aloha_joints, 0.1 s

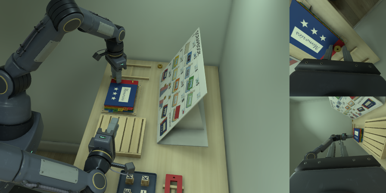R joints -7 51 5 91 79 68 133, 493 113 216, -8 100 0, 0 0 -100, 15. L joints -2 39 -72 98 34 53 152, 335 524 54, 0 0 -100, -74 67 0, 32. Torso joints 465. Base. Camera 784 -551 966, -21 72 -66, 95 30 2
[-0.042, 0.673, -1.249, 1.712, 0.587, 0.920, 2.654, 0.30, -0.126, 0.887, 0.093, 1.582, 1.373, 1.181, 2.324, 0.14, 0.465, 0.000, 0.000, 0.000]

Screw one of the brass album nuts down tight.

[-0.042, 0.673, -1.249, 1.712, 0.587, 0.919, 2.654, 0.00, -0.126, 0.887, 0.093, 1.582, 1.373, 1.181, 2.324, 0.14, 0.465, 0.000, 0.000, 0.000]
